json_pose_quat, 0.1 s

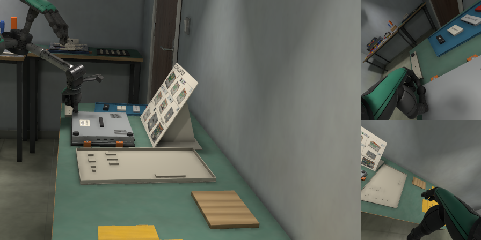R 438 -195 443, 0 0 -100, 100 0 0, 96, tips 15 -12 123, 21 106 124, 4 106 125, -13 107 122, -28 104 102. L 366 464 41, 0 0 -100, 37 -93 0, 11, tips 17 -28 106, 18 -63 108, 6 -44 74, -10 -40 66, -21 -39 59. Base. Camera 906 -1664 658, -4 96 -27, 99 6 8
{"right": {"position": [0.438, -0.195, 0.443], "rotation": [0.001, 0.707, 0.707, -0.001], "gripper": 0.096, "thumb": [0.015, -0.012, 0.123], "index": [0.021, 0.106, 0.124], "middle": [0.004, 0.106, 0.125], "ring": [-0.013, 0.107, 0.122], "little": [-0.028, 0.104, 0.102]}, "left": {"position": [0.366, 0.464, 0.041], "rotation": [0.000, 0.982, 0.191, 0.000], "gripper": 0.011, "thumb": [0.017, -0.028, 0.106], "index": [0.018, -0.063, 0.108], "middle": [0.006, -0.044, 0.074], "ring": [-0.010, -0.040, 0.066], "little": [-0.021, -0.039, 0.059]}, "base": [0.000, 0.000, 0.000]}

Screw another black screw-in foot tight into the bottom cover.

{"right": {"position": [0.438, -0.196, 0.443]}, "left": {"position": [0.366, 0.465, 0.041], "rotation": [0.000, 0.999, 0.046, -0.002], "gripper": 0.000, "thumb": [0.019, -0.038, 0.102], "index": [0.020, -0.054, 0.103], "middle": [0.006, -0.044, 0.071], "ring": [-0.010, -0.040, 0.063], "little": [-0.021, -0.039, 0.057]}}
